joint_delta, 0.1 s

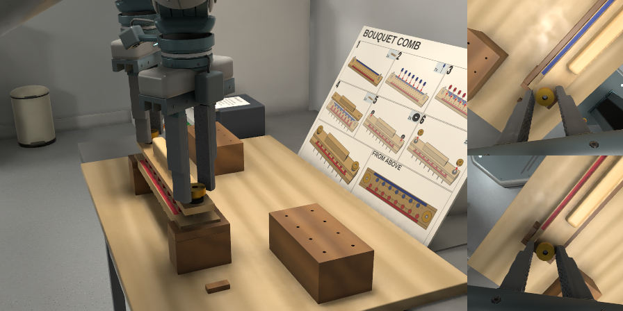R joints 127 46 -121 126 -71 73 130, 478 -230 129, 0 0 -100, 86 51 0, 37. L joints 107 23 -95 117 -76 84 -127, 482 35 128, 0 0 -100, -64 -77 0, 37. Torso joints 622. Camera 273 -921 441, 33 88 -35, 93 -37 -3

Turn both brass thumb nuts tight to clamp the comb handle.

R467511545498490532140500 L534496461500518465880500
